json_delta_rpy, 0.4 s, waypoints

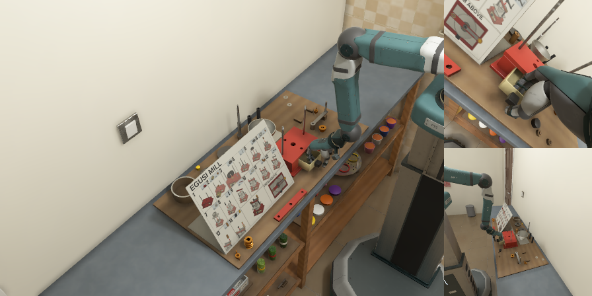R 97 -408 56, 1 3 -100, 4 -100 -3, 39, tips 16 19 125, 24 73 126, 6 73 125. Base. Camera 1180 177 1378, -49 -51 -71, -66 75 -8

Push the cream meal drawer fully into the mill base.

{"arm": {"position": {"x": 0.3, "y": 0.6, "z": 21.0}, "rotation": {"roll": -4.8, "pitch": -0.3, "yaw": -0.3}, "grip": 0.62, "thumb": {"thumb_x": -1.0, "thumb_y": -9.8, "thumb_z": -0.1}, "index": {"index_x": 0.0, "index_y": 11.0, "index_z": 0.0}, "middle": {"middle_x": 0.0, "middle_y": 10.9, "middle_z": -0.2}}, "base": {"forward": 0.1, "left": 0.0, "turn_left": 0.0}}
